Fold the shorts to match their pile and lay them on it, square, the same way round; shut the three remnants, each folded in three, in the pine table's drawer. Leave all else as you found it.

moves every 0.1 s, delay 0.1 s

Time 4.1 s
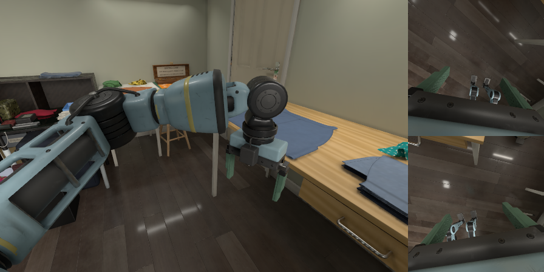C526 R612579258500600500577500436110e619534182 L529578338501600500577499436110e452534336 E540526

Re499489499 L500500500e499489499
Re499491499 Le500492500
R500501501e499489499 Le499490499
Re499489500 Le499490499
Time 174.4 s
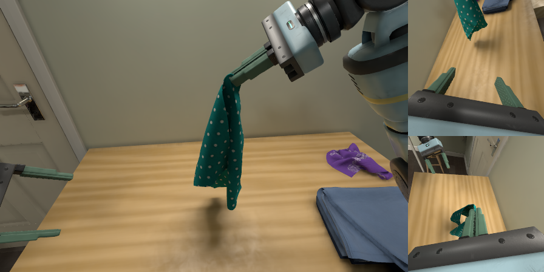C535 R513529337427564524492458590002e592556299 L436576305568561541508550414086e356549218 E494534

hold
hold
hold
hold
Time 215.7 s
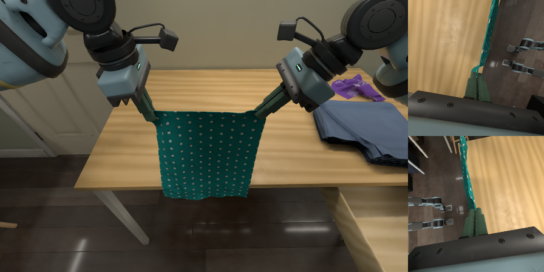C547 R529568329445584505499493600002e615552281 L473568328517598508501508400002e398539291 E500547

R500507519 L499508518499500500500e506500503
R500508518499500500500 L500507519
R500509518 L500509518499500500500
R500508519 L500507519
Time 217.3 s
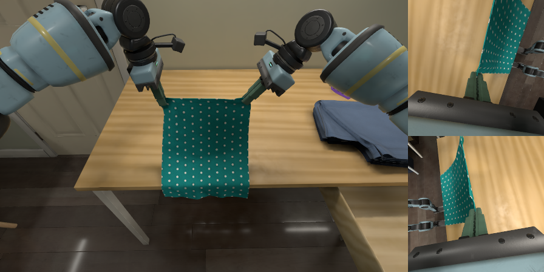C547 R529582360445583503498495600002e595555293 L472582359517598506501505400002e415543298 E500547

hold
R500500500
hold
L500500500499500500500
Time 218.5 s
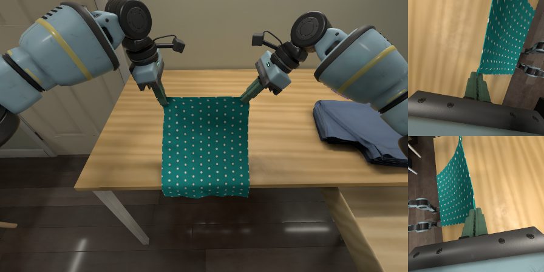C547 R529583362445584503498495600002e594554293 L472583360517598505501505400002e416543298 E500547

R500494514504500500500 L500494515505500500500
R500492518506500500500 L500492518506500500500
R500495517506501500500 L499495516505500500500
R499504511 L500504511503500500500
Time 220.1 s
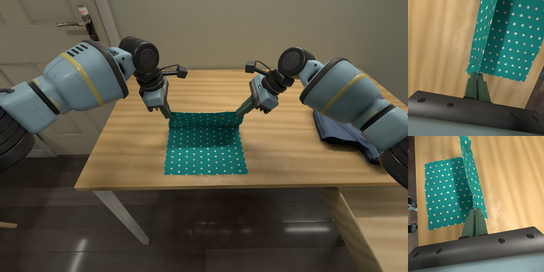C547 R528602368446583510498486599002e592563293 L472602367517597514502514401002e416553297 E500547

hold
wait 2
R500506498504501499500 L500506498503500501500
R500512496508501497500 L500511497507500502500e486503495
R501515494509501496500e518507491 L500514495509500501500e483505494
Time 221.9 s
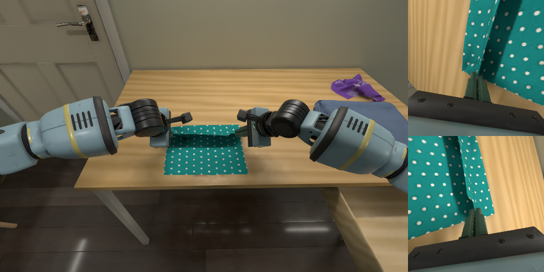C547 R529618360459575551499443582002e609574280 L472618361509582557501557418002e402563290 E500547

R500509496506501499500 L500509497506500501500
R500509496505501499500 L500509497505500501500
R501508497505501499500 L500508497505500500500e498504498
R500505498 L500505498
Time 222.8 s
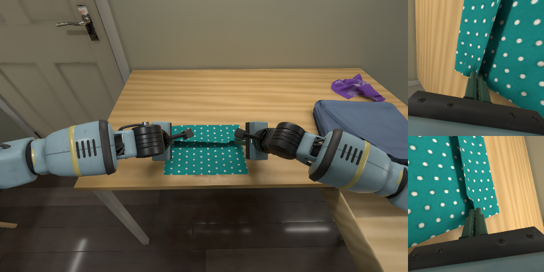C547 R528623358462569562499433574002e610579276 L473623359508574567501567426002e400567288 E500547

R500501500 L500501496
L500501495
R500501499 L500501495
hold
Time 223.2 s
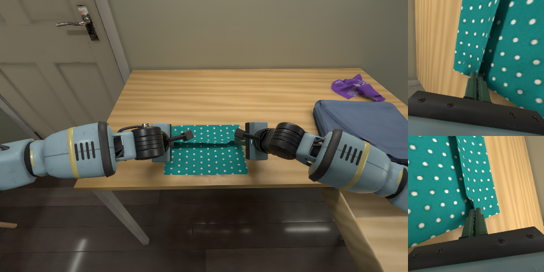C547 R528624358462569562499433574002e610579276 L473624357508574567501567426002e400567288 E500547

hold
R501500500
hold
hold
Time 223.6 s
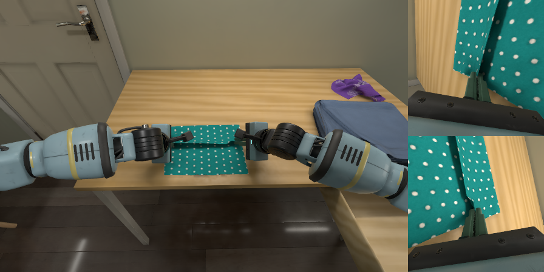C547 R529624357462569561499433574002e610579276 L473624357508574567501567426002e399567288 E500547

hold
R500498500500500500515 L500499499500500500515
R500497500 L500497499
R500498499 L499496499
R500498498e502495501 L499499498499500500503
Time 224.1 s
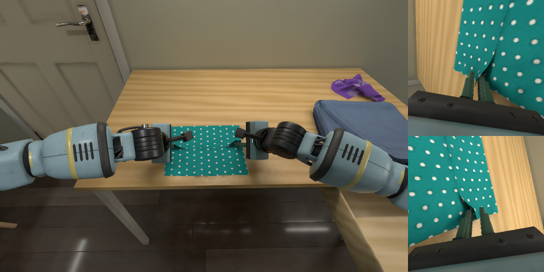C547 R529623358461569562499433574017e610579276 L473622356508574567501567426017e399567288 E500547

R500494494 L500495495
R500490490500500500505 L501492490500500500503
R500490487 L501489487
R500490486499500499506 L500489486499500500506
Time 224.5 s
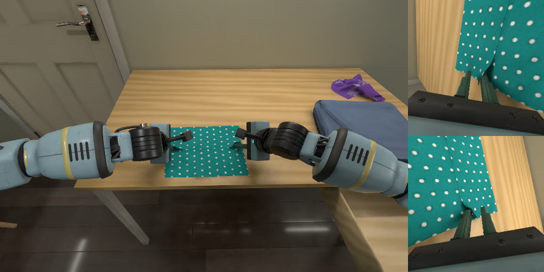C547 R529621355461569561499433574022e612577275 L473621354508574566501567425022e398566287 E500547

R498492484494502496500 L501491485494499501500
R498493483488504493506 L502493483488499502506
R497493482484504492500 L503493481484499503500
R497493481484505491505 L502493481483498503505
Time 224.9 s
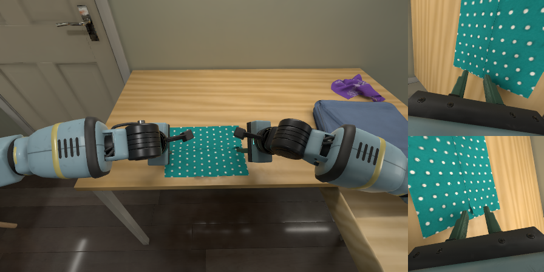C547 R528617347469578554498442582034e611573278 L473617346506582558501558418034e398562288 E500547

R498493481484505490500 L502493481484498502500
R498493481484505491506 L503492481484499502506
R498492481484505491500 L503492481484499502500e508489506
R498492481485504491500 L503492482485498502500e508490506
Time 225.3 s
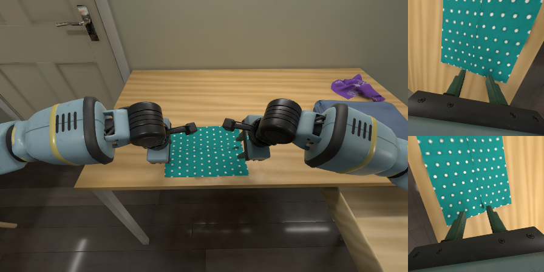C547 R528614340482590538498460592045e606570283 L474614339502592539501539408045e400560290 E500547

R499495488491502495500 L501496488491499502500
R499499496496501498500 L500499496496500501500
L500499500
R500500501500500500500
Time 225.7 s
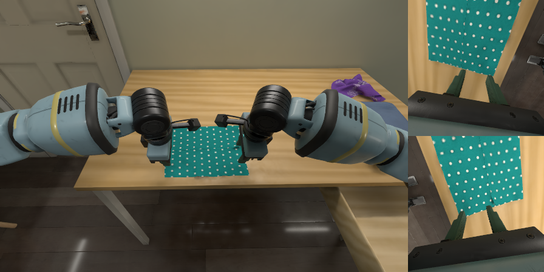C547 R527612335491596525499474597045e601567287 L474612334499597526501526403045e403557292 E500547

R501502499500500500500 L500502499
R502512493495500498500 L500512492495500499500
R504523486489501495500 L500523485489500499500
R505528483486501494500 L500529483486500500500
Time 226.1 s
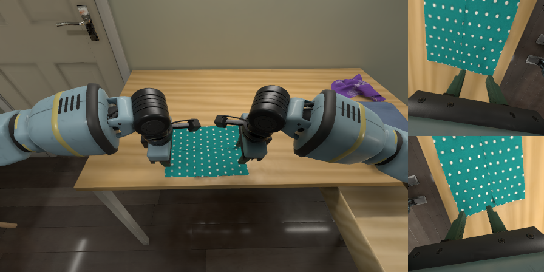C547 R527615333493598520498479598045e600568288 L474615332500598521501521402045e403559292 E500547

R504528484487501494500 L501528483486500500500
R503523490492500497500e494505501 L501522488
R501516496497500499500 L500515495497500500500
R500508499 L500509499
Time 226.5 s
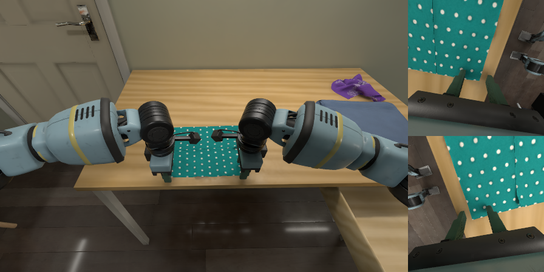C547 R529626328500600505498495600045e597571288 L475626326500600505501505400045e404565291 E500547

hold
hold
R500502500499500500494 L500504501500500500494
R500502500499500500487 L500504501500500500487
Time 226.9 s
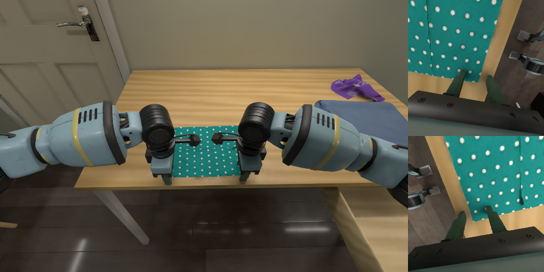C547 R529627328500600505498495600045e597571288 L475626326500600504501504400045e405565291 E500547

hold
R500501502499500500494 L499503501500500500493
L499503501499500500500
R500501501499500500492 L499503500498500500493
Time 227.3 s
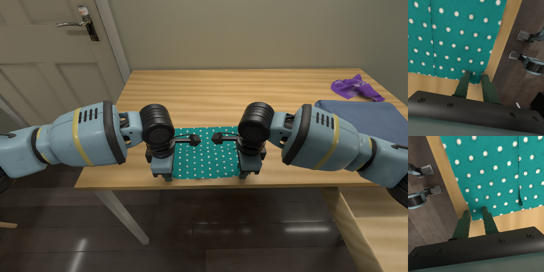C547 R529627328500600503498497600026e597571288 L475626326500600504501504400026e405565291 E500547

R500501501499500500500
R500501500499500500494 L500503500499499500493
R500502500499500500500
R500502500498500500496 L500503499498500500496
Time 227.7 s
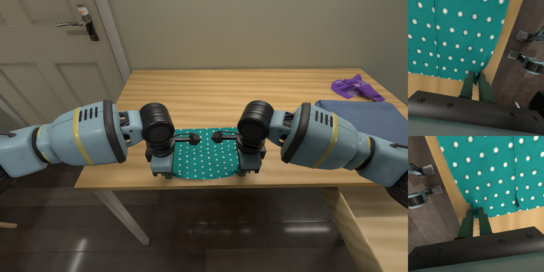C547 R529627328500600502498498600012e596571288 L475626326500600502502502400012e405565291 E500547

hold
L499503499498500500500
R500502499499500500500
R500502500499500500495 L500503499499500500495
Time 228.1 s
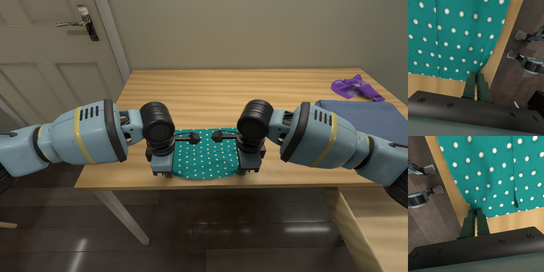C547 R529627328500600501498499600007e596571289 L475626326500600501502501400006e405565292 E500547

hold
hold
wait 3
R500496501 L500497501
R500490503 L500492503
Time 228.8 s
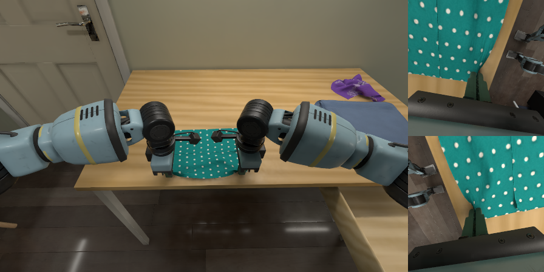C547 R529627328500600500498500600002e596571289 L475626326500600500502500400002e406565292 E500547

R500486505 L500487505
R500485504 L500485504
R500485503 L500486504e501489503
R500486503 L500488503
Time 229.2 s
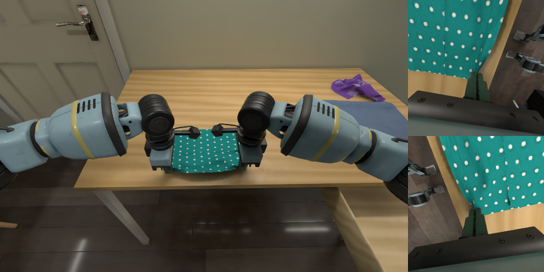C547 R529621329500600500498500600002e595568290 L475621328500600500502500400002e406561292 E500547

R500492503 L500492502
L500497501
R500500500
hold
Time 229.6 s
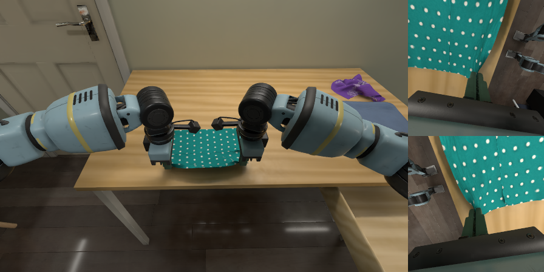C547 R529618330500600500498500600002e595567290 L475618329500600500502500400002e406560293 E500547

R500499500499500500500 L500500500499500500500
R500497501493500500500 L500497501493500500500
R500494502486500500500 L500493502486500500500
R500492502482500500500 L500491503483500500500
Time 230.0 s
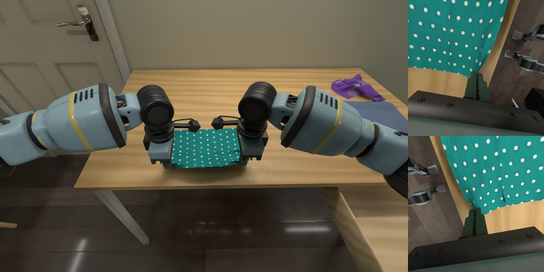C547 R529617331500600493498507600002e592566292 L475617329500600493501493400002e409560294 E500547

R500492502483500499500 L500492502483500500500
R500494501490500499500 L500495501490500500500
L500498500
L500499500500500500500
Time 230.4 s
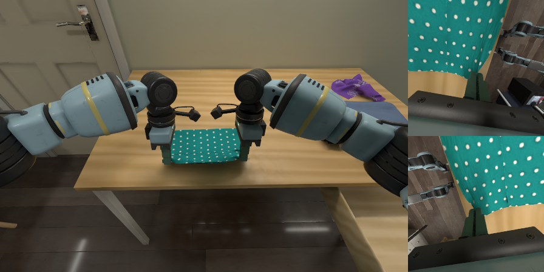C547 R529614331501597474499526597002e586565294 L475614329500597474501474403002e414559296 E500547

hold
hold
B505500500
B516500500
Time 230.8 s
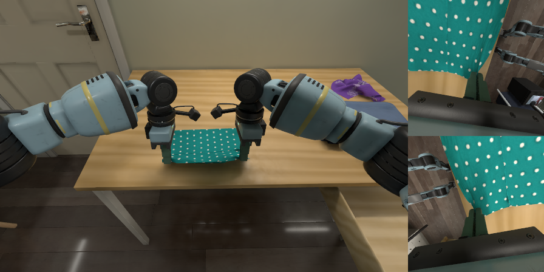C547 R529614331501597474499526597002e586565295 L475614330500597474501474403002e414559296 E500547

L500501501499500500500 B532501500
B545501500
B552501500
B551501501
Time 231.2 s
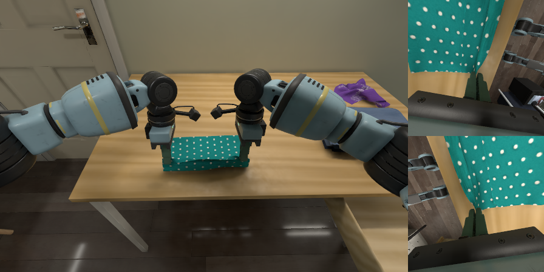C547 R529614331501597475499525597002e586565295 L475614330500597474501474403002e414559296 E500547

B543501501
B529500500
B512500500
hold
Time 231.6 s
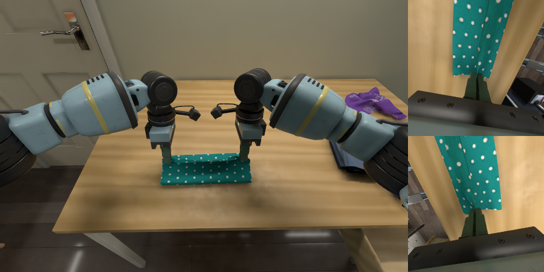C548 R529614331501597474499526597002e586565293 L475614329500596473501473404002e414559295 E500547

hold
hold
hold
hold
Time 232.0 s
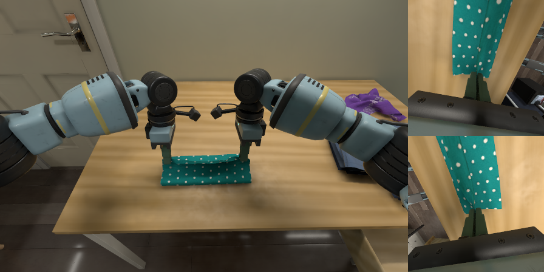C547 R529614331501597475499525597002e586565294 L475614330500597474501474403002e414559296 E500547

hold
hold
hold
hold
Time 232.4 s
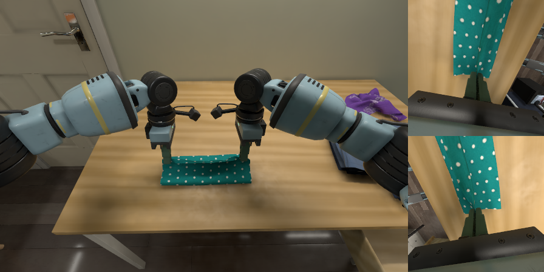C547 R529614331501597475499525597002e586565294 L475614330500597474501474403002e414559296 E500547

R500503501494500500500e492496503 L500503501494500500500
R500506503487500500500e481492507 L500506502488500500500
R501508505484500500500e475491508 L500508504485500500500
R501508505485500500500e472493507 L499508504485500500500
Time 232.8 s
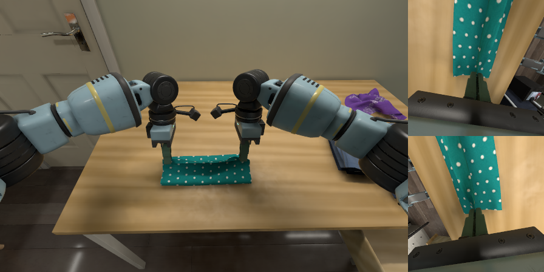C547 R529615332501594466499534594002e583564296 L475615330500594466501466406002e418560297 E500547

R501507504486500500500e467498506 L500506504486500499500
R500506504487500500500e463501504 L500506503487500499500
R500508503491500500500 L500508503492500500500
R500509504 L499509504
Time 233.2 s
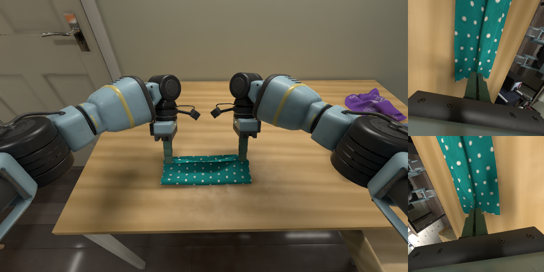C547 R529619334500583445499555583002e566563298 L475619332501583445501445417002e432563298 E500547

R501510504500500499500 L499509504
R500510503 L500509504
R500506502 L500506503
L500503501
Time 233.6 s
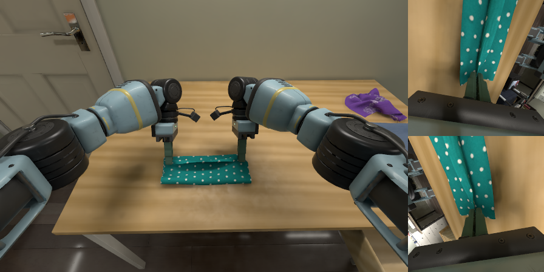C547 R529622335501583444499556583002e562564298 L474622333501583444501444417002e435564298 E500547

hold
R500500500
hold
hold
R500500500500500500515 L500499500499500500515
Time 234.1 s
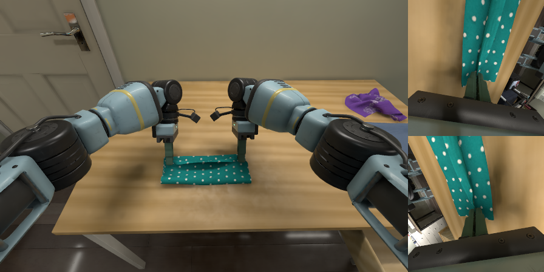C547 R530623336501583444499556583002e562564298 L474623333501583445501445417002e436564298 E500547

R500499500501500500500 L500499501500500500500
R500499501502500500500 L500499501502500500500
R500498502502500500500 L500498501503500500500
R499498502503500500500 L500498502503500500500
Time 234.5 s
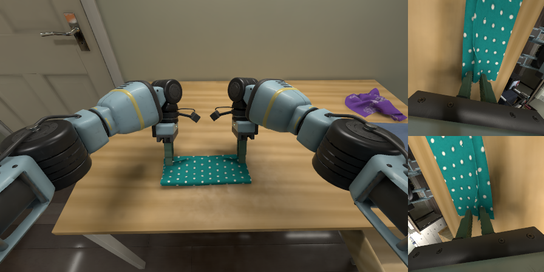C547 R529623336501584446499554584017e563563298 L474623334501584446501446416017e434564298 E500547

R499499507507500501500 L500499507507500500500
R500500512511500501500 L500501512511500500500
R501500514514500500500 L500501514514500500500
R500500514514500500500 L500500514514500500500
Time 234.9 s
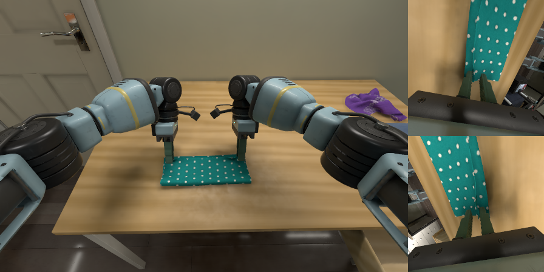C547 R529622339501590456499544590017e569562298 L474623337501590456501456410017e430563298 E500547

R500500513512500500500 L499499513512500500500
R500499512510500500500 L500499511510500500500
R500499511510500500500 L500499510510500500500
R500497509510500500508 L500497509510500500508
